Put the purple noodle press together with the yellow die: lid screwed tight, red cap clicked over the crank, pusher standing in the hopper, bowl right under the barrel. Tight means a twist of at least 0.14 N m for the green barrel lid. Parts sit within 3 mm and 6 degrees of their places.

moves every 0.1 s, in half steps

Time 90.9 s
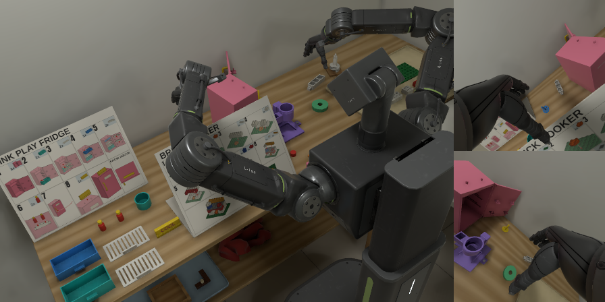C545 R552718579500600500445500584081t513490603i518589604m503590605r489590602l476588586e640679545 L451706511500600500555500416081t513510603i518411604m503410605r489410602l476412586e465664416

R501498498 L501498498
B500497506
B498490520
R503500499 B497480537
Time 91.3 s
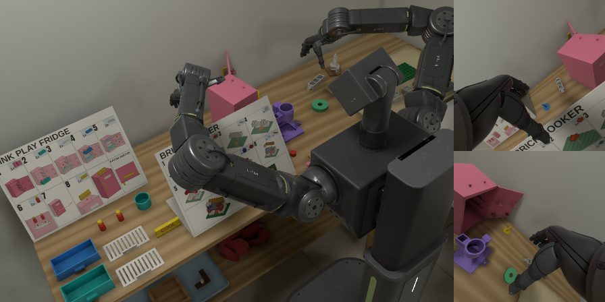C545 R548718579500600500442500581081t513490603i518589604m503590605r489590602l476588586e639679548 L450706507500600500558500419081t513510603i518411604m503410605r489410602l476412586e467664414

B497472551
B497468559
B497469558
B497474550
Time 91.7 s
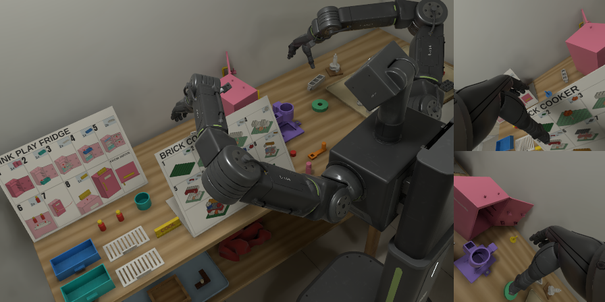C545 R538718579500600500429500571081t513490603i518589604m503590605r489590602l476588586e632679563 L454706493500600500571500429081t513510603i518411604m503410605r489410602l476412586e484664403

B497482535
B499492517
hold
hold
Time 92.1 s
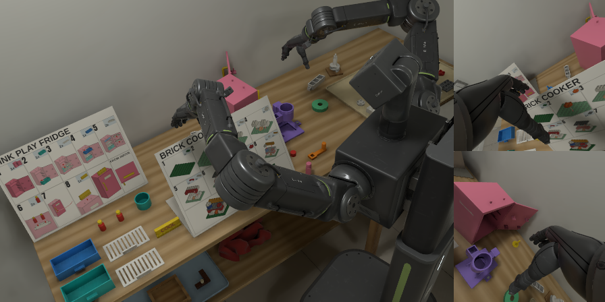C545 R534718578500600500426500567081t513490603i518589604m503590605r489590602l476588586e628679568 L454706488500600500574500433081t513510603i518411604m503410605r489410602l476412586e491664399

hold
hold
hold
hold
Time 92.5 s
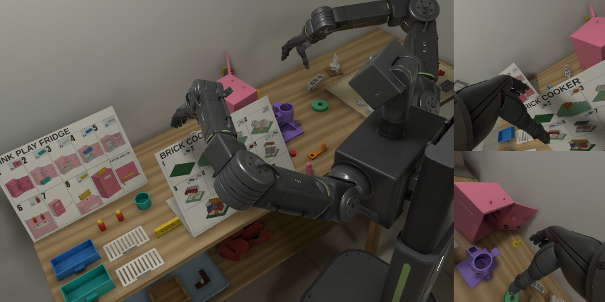C545 R535718578500600500426500567081t513490603i518589604m503590605r489590602l476588586e628679568 L454706488500600500574500433081t513510603i518411604m503410605r489410602l476412586e491664399

hold
hold
Rr500499500
Ri501500500r500485501l500495502
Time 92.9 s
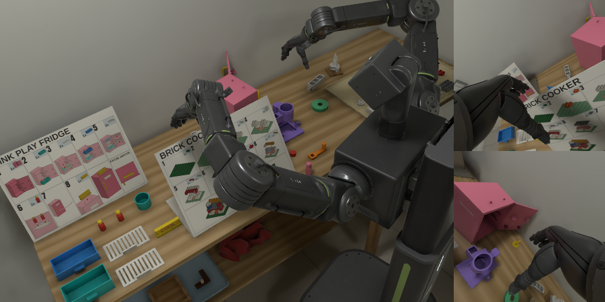C545 R534718578500600500426500567081t513490603i518589604m503590605r489589602l476588586e628679568 L454706488500600500574500433081t513510603i518411604m503410605r489410602l476412586e491664399

Ri502500500m501500500r501459492l503472506
Rm502500500r502448467l506450491
Rr502464457l506453467
Rr501486465l501475462
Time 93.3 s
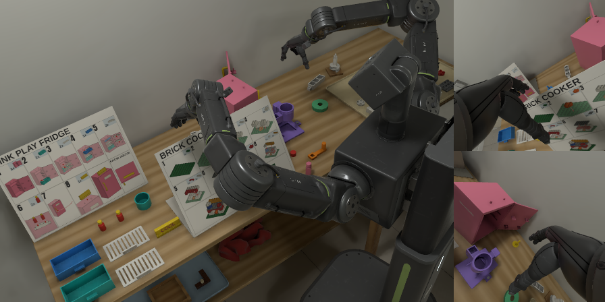C545 R534718578500600500426500567081t513490603i520589604m505590605r491534566l482532567e628679568 L454706488500600500574500433081t513510603i518411604m503410605r489410602l476412586e491664399

Rl501495476
Rl500501491
Rt500502501i500495501m500498500r500500497l501501496
R496510505500502500500t500507501i500490501m500492500
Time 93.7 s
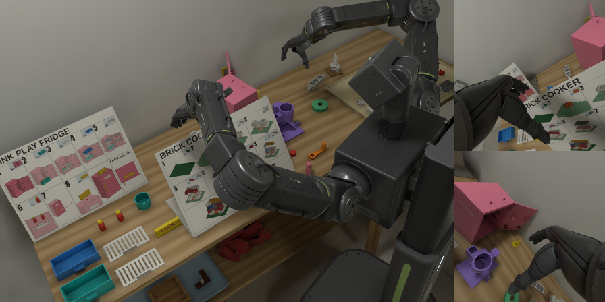C545 R534718578500600500426500567081t513491604i520586605m505588605r491534556l482533551e628679568 L454706488500600500574500433081t513510603i518411604m503410605r489410602l476412586e491664399

R489524513500504500500t500511501i500486501m500488500
R474548531500508500500t500513501i500488500m500488500
R459570551500514500500t500512500i500489500m500488500
R446588568500518500500t500512500i500489500m500488500
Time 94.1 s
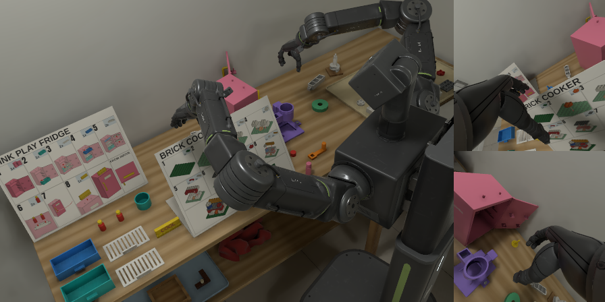C545 R530727584501600499430501571053t513506605i520570606m505573605r491534555l482533550e623680570 L454706488500600500574500433081t513510603i518411604m503410605r489410602l476412586e491664399

R439596578502520501500t500512500i500489500m500488500
R435596583501520503500t500512500i500490500m500488500e413528514
R432594584503520503500t500510500i500494500m500495500e408542514
R430594586503518503500t500503500i500497500m500495500e406558514
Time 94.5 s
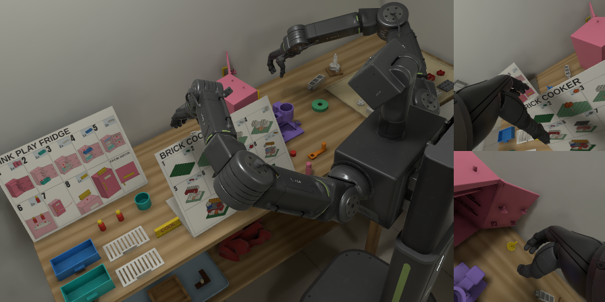C545 R518743598501600499438501579028t513519605i520559606m505561605r491534555l482533550e610685572 L454706488500600500574500433081t513510603i518411604m503410605r489410602l476412586e491664399

R429592587501516503500i500498500m500499500
R428592589502512501500t500506499i500496499m500495499l500500499
R429592587503510503500t500502500i501500500m500498500l500499500
R439592578503508503500i500501500
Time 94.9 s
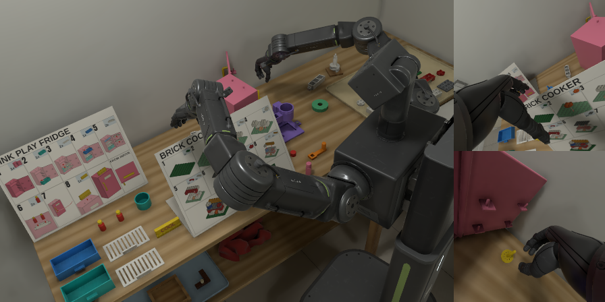C545 R506758613501600499444501583022t513522604i520556605m505557605r491534555l482533550e593696573 L454706488500600500574500433081t513510603i518411604m503410605r489410602l476412586e491664399

R450590563
R468574542
R485558520l500501500
R495534507
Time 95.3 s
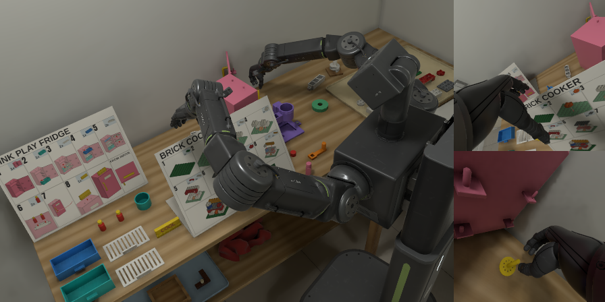C545 R501770620500600499445501584024t513521605i520558605m505557605r491534555l482533550e582707571 L454706488500600500574500433081t513510603i518411604m503410605r489410602l476412586e491664399

hold
hold
hold
hold
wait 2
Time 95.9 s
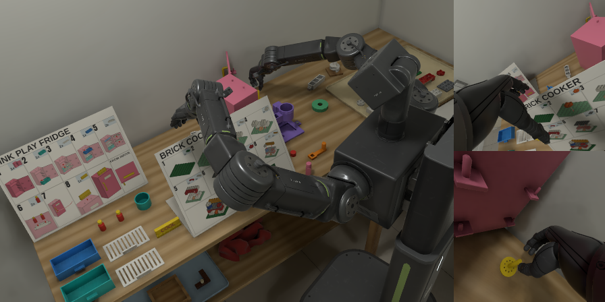C545 R501772620500600500445500584024t513521605i520558605m505557605r491534555l482533550e582708571 L454706488500600500574500433081t513510603i518411604m503410605r489410602l476412586e491664399

hold
hold
R503496497
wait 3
R504506499
R504514499501500498500
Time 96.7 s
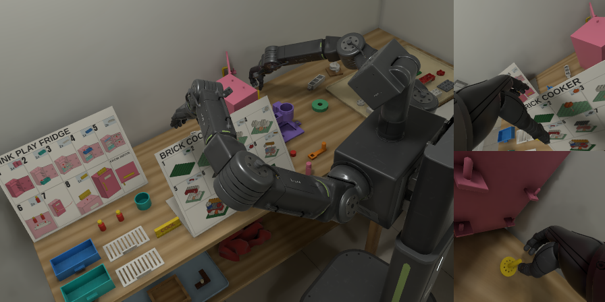C545 R501772619500600500445500584024t513521605i520558605m505557605r491534555l482533550e582708571 L454706488500600500574500433081t513510603i518411604m503410605r489410602l476412586e491664399

R505528498
R505536498
R503536497
R503528499
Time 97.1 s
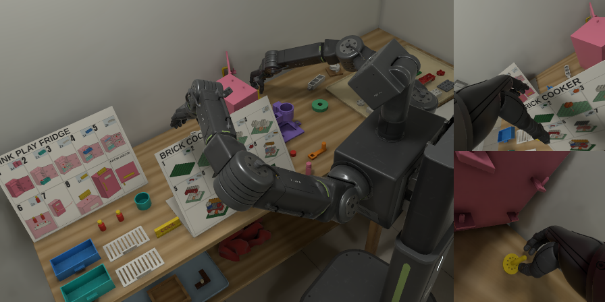C545 R501777619501600500445500584024t513521605i520558605m505557605r491534555l482533550e581711571 L454706488500600500574500433081t513510603i518411604m503410605r489410602l476412586e491664399

R503516499
hold
hold
Rt500504500i500497500m500497500
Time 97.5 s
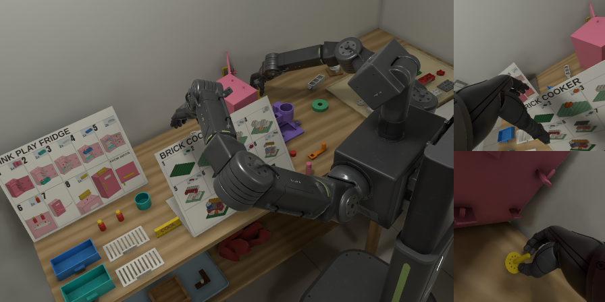C545 R501779619501600500445500584024t513521605i520558605m505557605r491534555l482533550e581712571 L454706488500600500574500433081t513510603i518411604m503410605r489410602l476412586e491664399

Rt500506500i500495500m500495500
Rt500506500i500495500m500495500
Rt500506500i500494500m500495500
Rt500505500i500495500m500495500
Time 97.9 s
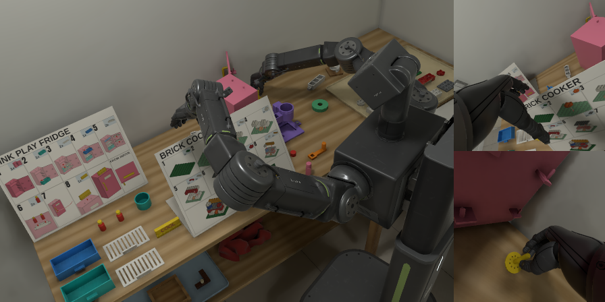C545 R501779619501600500445500584012t513527605i520552606m505552605r491534555l482533550e581712571 L454706488500600500574500433081t513510603i518411604m503410605r489410602l476412586e491664399

Rt500505500i500494500m500495500
Rt500506500i500494500m500494500
Rt500501500i500498500m500494500
Rt500503499i500498499m500496500
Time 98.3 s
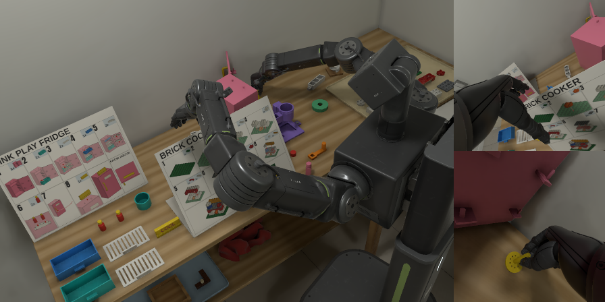C545 R501779619501600500445500584004t513530606i520548606m505545606r491534555l482533550e581712571 L454706488500600500574500433081t513510603i518411604m503410605r489410602l476412586e491664399

Rt501508497i499495498m500499498l501500499
R503498499r500500498l501500498
R503488499m500500499
R503478499t501506498r500500498l500500498
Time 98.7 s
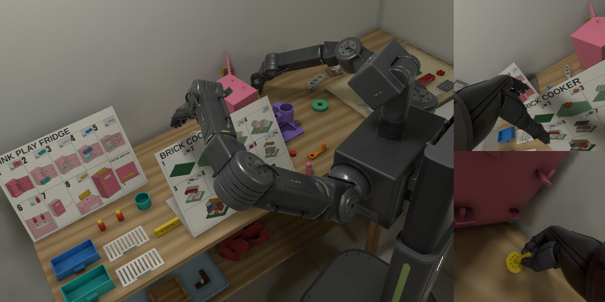C545 R502779620501600500445500584002t512532605i521548606m505546605r491534554l482533549e581712571 L454706488500600500574500433081t513510603i518411604m503410605r489410602l476412586e491664399

R501472498r500500498l500500498
R501470498
R503478499
hold
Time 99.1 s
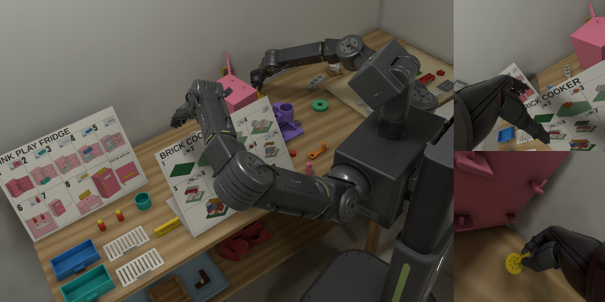C545 R501775620500600500445500584002t512532604i521548606m505546605r492534552l482533547e582710571 L454706488500600500574500433081t513510603i518411604m503410605r489410602l476412586e491664399

hold
Rt501505499i499494498m500498499r500501499l500501499
hold
hold
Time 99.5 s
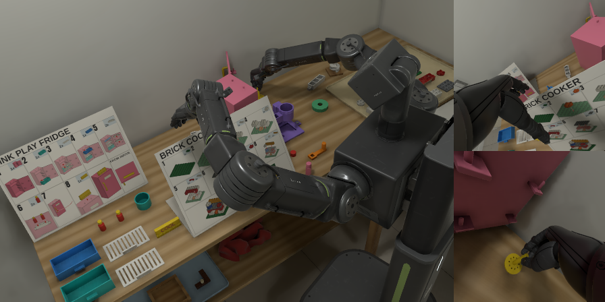C545 R501774620501600500445500584002t512532605i521547606m505545605r492534551l482534546e582709571 L454706488500600500574500433081t513510603i518411604m503410605r489410602l476412586e491664399

R505484493500498500500
R508468484500496500500
R518440462501486503500
R527420440501478504500
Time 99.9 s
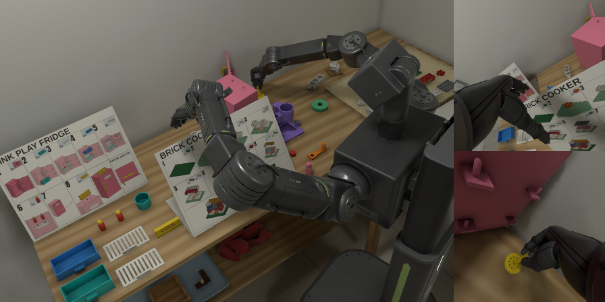C545 R502770617500600501443500582002t512532605i521547606m505545605r492534551l482534546e585706572 L454706488500600500574500433081t513510603i518411604m503410605r489410602l476412586e491664399

R537404420501468504500t502506498
R546400406501464504500t503506498i498495498e589434512
R551402397499464504500t503507498i498494498e591440506
R555408392499464504500r500501499e593448501
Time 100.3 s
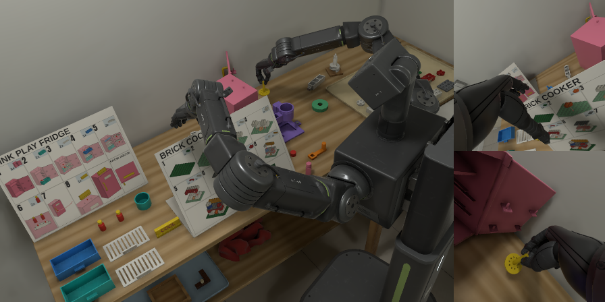C545 R509754603497600502429497570002t513532605i521547606m505545605r492534551l482534546e600695575 L454706488500600500574500433081t513510603i518411604m503410605r489410602l476412586e491664399

R556414388499466504500t502507498l501500499
R559420385499466504500
R562428382499468504500
R564442383499470502500
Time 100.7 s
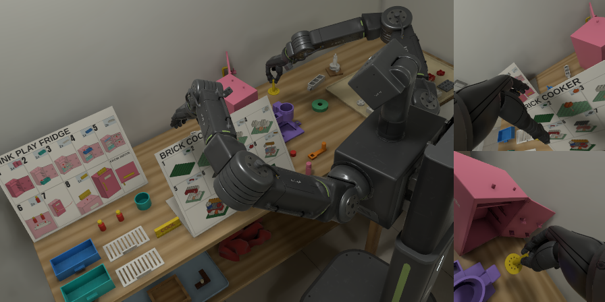C545 R518741585494600501417494556001t513532605i521547606m505545605r492535550l482534545e615689574 L454706488500600500574500433081t513510603i518411604m503410605r489410602l476412586e491664399

R559470393497476501500
R548500411497482501500
R533522442e523506500
R518530468498494499500
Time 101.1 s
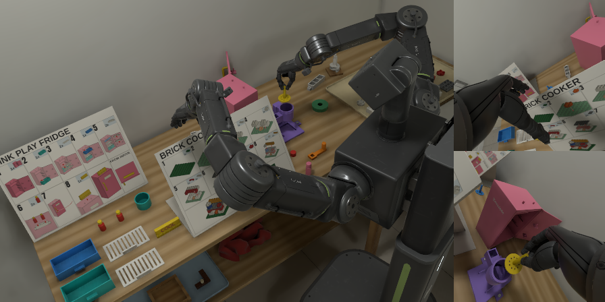C545 R526739570492600500412493546001t513532605i521547606m505545605r492535550l482534545e624690574 L454706488500600500574500433081t513510603i518411604m503410605r489410602l476412586e491664399

R507524487
hold
hold
hold
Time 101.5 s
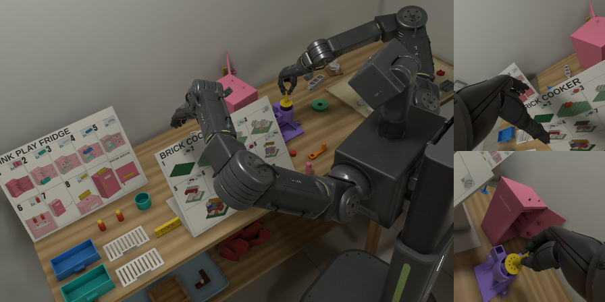C545 R526742568493600500411494545001t513532605i521547606m505545605r492535550l482534545e624690574 L454706488500600500574500433081t513510603i518411604m503410605r489410602l476412586e491664399

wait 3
R501500498498500499500
R501502498495500496500
R501512498
R501520498
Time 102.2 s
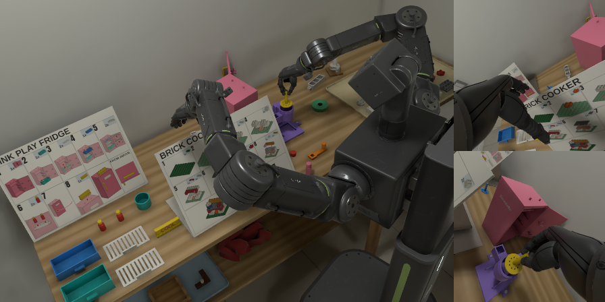C545 R526742568494600498411495545001t513532605i521547606m505545605r492535550l482534545e624690574 L454706488500600500574500433081t513510603i518411604m503410605r489410602l476412586e491664399

R501524498
R503520499
R503516499
R503512499
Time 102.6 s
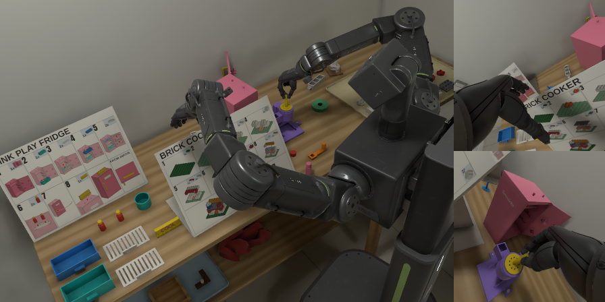C545 R526746568495600497411496545001t513532605i521547606m505545605r492535550l482534545e623692574 L454706488500600500574500433081t513510603i518411604m503410605r489410602l476412586e491664399

hold
hold
hold
hold
hold
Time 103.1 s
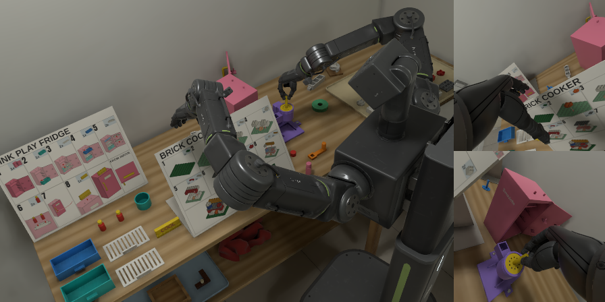C545 R526747568495600497411496545001t513532605i521547606m505545605r492535550l482534545e623692575 L454706488500600500574500433081t513510603i518411604m503410605r489410602l476412586e491664399

R501510498
R501522498
R503534499
R502540501
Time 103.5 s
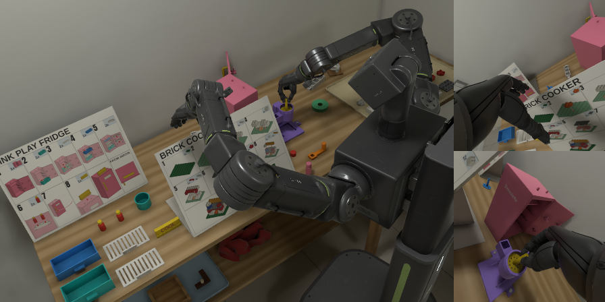C545 R526751568495600497411496545001t513532605i521547606m505545605r492535550l482534545e623693575 L454706488500600500574500433081t513510603i518411604m503410605r489410602l476412586e491664399

R502538501
R503532499t501505498i498495498m500499500
Rt500502500i499498500m500499500
R501508498t500499500i500501500m500501500
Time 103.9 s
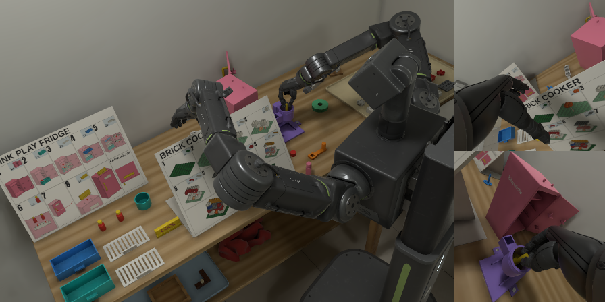C545 R526756568495600497411497545002t513532605i520548606m505545605r492535550l482534545e622696576 L454706488500600500574500433081t513510603i518411604m503410605r489410602l476412586e491664399

Rt500499500i500501500m500502500
Rt500498500i500502500m500503500
Rt500497500i500502500m500503500
Rt500495500i500506499m500506500r500500501l500500501
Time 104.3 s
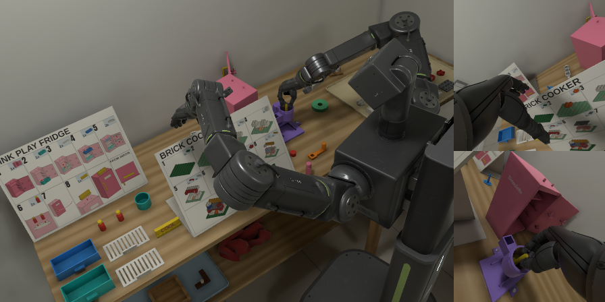C545 R526756568495600497411496545008t513529605i521550606m505548605r492535550l482534545e622696576 L454706488500600500574500433081t513510603i518411604m503410605r489410602l476412586e491664399

Rt500492500i500508499m500509500r500500502l500499502
Ri499506499m500507500r500500503l500499503
Rr500500502l500499503
Rr500500502
hold
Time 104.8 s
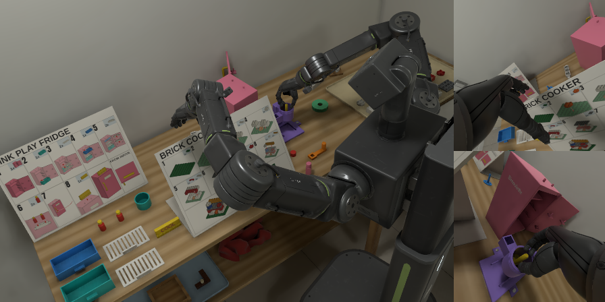C545 R526756568495600497411496545022t513522605i520557605m505556605r492535554l482533549e622696576 L454706488500600500574500433081t513510603i518411604m503410605r489410602l476412586e491664399

Ri500499500r500500501l500500501
Rr500499501
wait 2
R503486499r500499501
R504474501
R513466517500506500500r500500501
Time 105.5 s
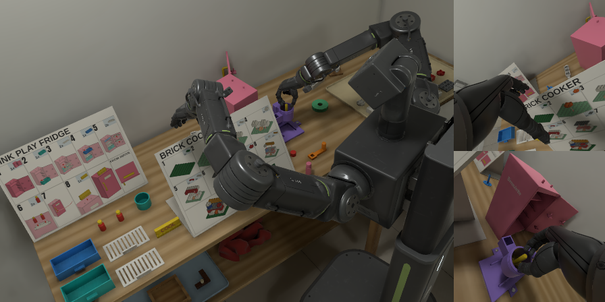C545 R526755568495600497411496545022t513522605i520556605m505556605r492533555l482533550e622695576 L454706488500600500574500433081t513510603i518411604m503410605r489410602l476412586e491664399

R525464532500512500500e526488492
R529470540500516500500
R526476535500514500500
R516486520
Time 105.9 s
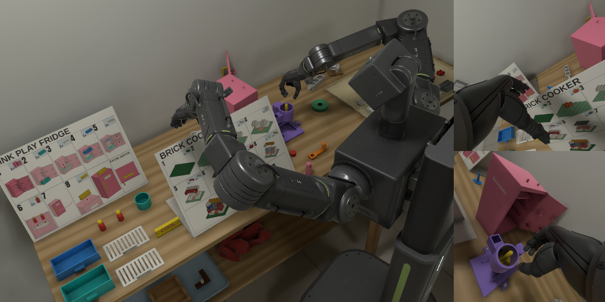C545 R530750574494600498414496551022t513522605i520556605m505556605r492534556l482533550e627694575 L454706488500600500574500433081t513510603i518411604m503410605r489410602l476412586e491664399

R509494510
hold
hold
hold
R501498498498500499500
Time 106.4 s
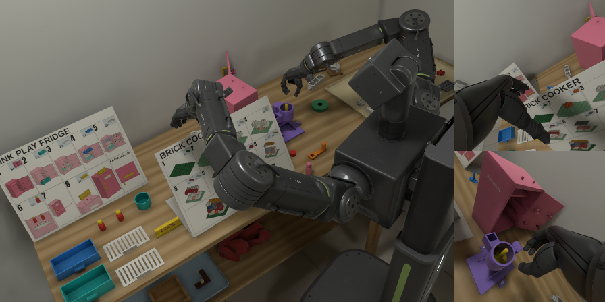C545 R531749575494600498415497553022t513522605i520556605m505556605r492534556l482533550e628694574 L454706488500600500574500433081t513510603i518411604m503410605r489410602l476412586e491664399

R500498494492504504500
R500498483478510507500
R498494470459520515500e511508500
R496488458439532523500e520508498
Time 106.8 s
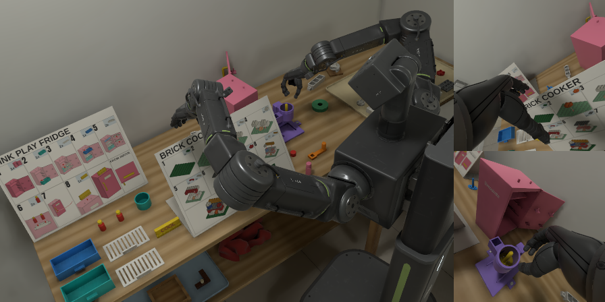C545 R530749572489598484419501559022t513522605i520556605m505556605r492534556l482533550e629695574 L454706488500600500574500433081t513510603i518411604m503410605r489410602l476412586e491664399

R492476451417542530500e527512497
R488460445397554534500e537516496
R484440448376564539500e544524494
R482416460356576541500e547530493
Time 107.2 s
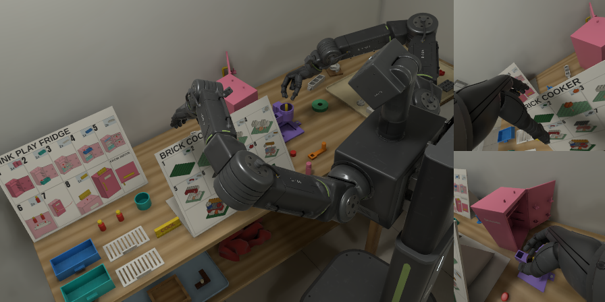C545 R528743563464576446435522573022t513522605i520556605m505556605r492534556l482533550e634697574 L454706488500600500574500433081t513510603i518411604m503410605r489410602l476412586e491664399

R484394484337584542500e555532489
R490374516319590545500e558536486
R504364556302594545500e564540482
R523368599286596548500e565544478
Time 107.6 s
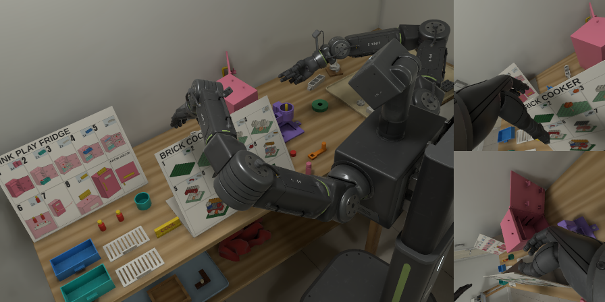C545 R524718565418485445458581542022t513522605i520556605m505556605r492534556l482533550e644703572 L454706488500600500574500433081t513510603i518411604m503410605r489410602l476412586e491664399

R547386639274594552500
R569414679270592559500
R590442720277592568500
R608462767300600576500
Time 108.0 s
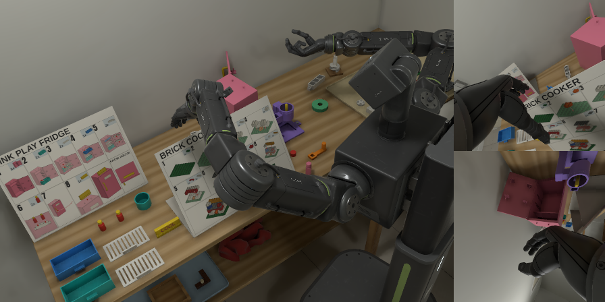C545 R535702599429448547431563465022t513522605i520556605m505556605r492534556l482533550e653710568 L454706488500600500574500433081t513510603i518411604m503410605r489410602l476412586e491664399

R626474800326610579500
R645490807347618580500e465496522
R660520776358618578500e450494527
R661558724363612577500e443498529
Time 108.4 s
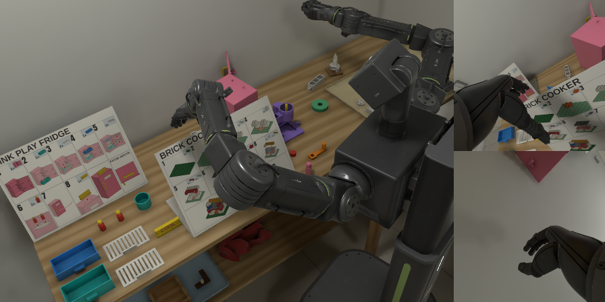C545 R560703650495502600400499495022t513522605i520556605m505556605r492534556l482533550e650710569 L454706488500600500574500433081t513510603i518411604m503410605r489410602l476412586e491664399

R649590660367602576500e444502527
R626612601370592573500e445512525
R598622553376580571500e448518520
R569624516384566565500e450520521
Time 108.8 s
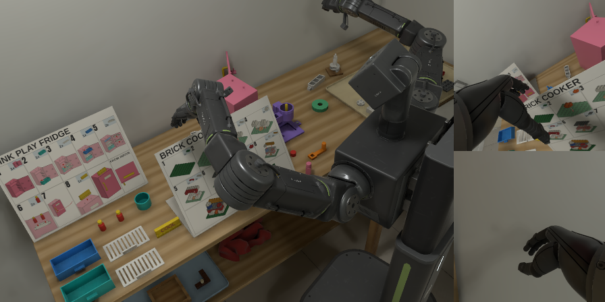C545 R582724667524572565419478554022t513522605i520556605m505556605r492534556l482533550e642711573 L454706488500600500574500433081t513510603i518411604m503410605r489410602l476412586e491664399

R544614488395554559500e456520516
R524598473408542550500e464520511
R512576466423534543500e469518510
R503556467439524534500e476514508
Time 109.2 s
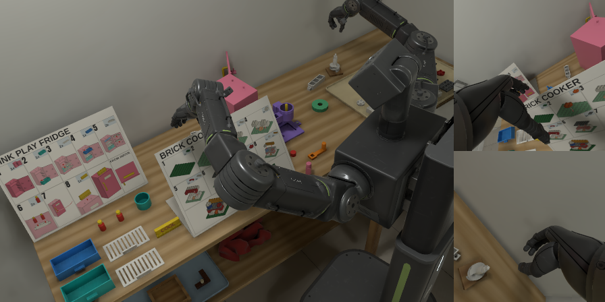C545 R586741662509598515440493580022t513522605i520556605m505556605r492534556l482533550e636714575 L454706488500600500574500433081t513510603i518411604m503410605r489410602l476412586e491664399

R501538473457516525500e481510506
R500520483474510514500e489506502
R500508489e491502501
Re493500502
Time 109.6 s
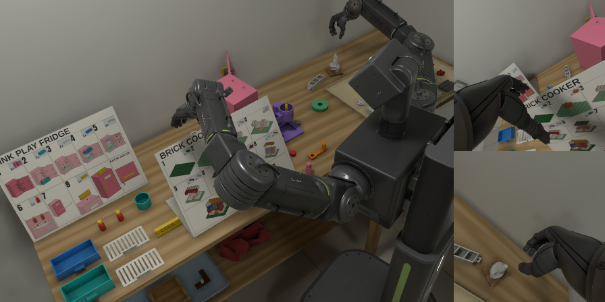C545 R585745659500600500445500584022t513522605i520556605m505556605r492534556l482533550e634715576 L454706488500600500574500433081t513510603i518411604m503410605r489410602l476412586e491664399

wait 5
R499498497
hold
hold
hold
R502508494t500496499i500504500m500504500
R502520488499498502500t500495499i500506500m500506500
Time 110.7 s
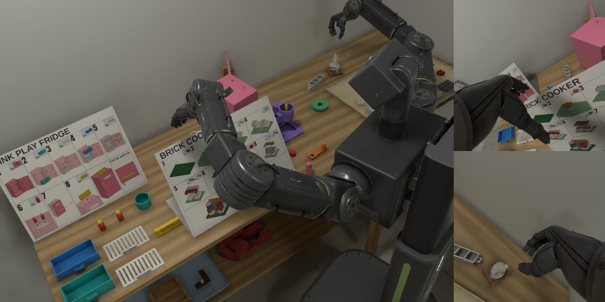C545 R585745659501600500445500584024t513521605i520557605m505557605r492534556l482533550e634715576 L454706488500600500574500433081t513510603i518411604m503410605r489410602l476412586e491664399

R505528468501490503500t500496500
R508530454502486501500
R505526479500492500500
R500526517500504500500
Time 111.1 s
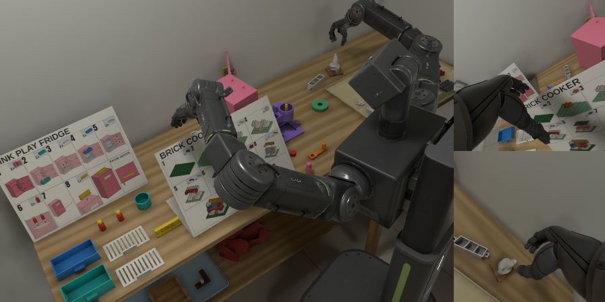C545 R586750654500600501441500581033t512517605i520562605m505562605r492534556l482533550e641717574 L454706488500600500574500433081t513510603i518411604m503410605r489410602l476412586e491664399

R494542534499510502500
R495560528
R497560514
R503546503
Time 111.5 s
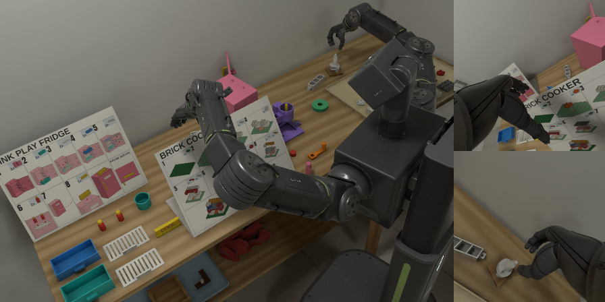C545 R585759659500600500444500583033t512517605i520562605m505562605r492534556l482533550e636720575 L454706488500600500574500433081t513510603i518411604m503410605r489410602l476412586e491664399

R503526499
hold
hold
hold
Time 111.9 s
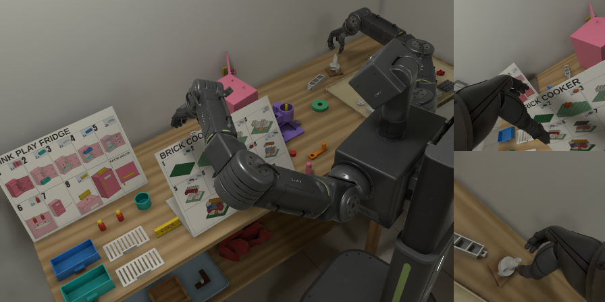C545 R585762659499600500445500583033t512517605i520562605m505562605r492534556l482533550e636721575 L454706488500600500574500433081t513510603i518411604m503410605r489410602l476412586e491664399

hold
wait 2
R499510497501502498500
R499524496
R499544496499502497500
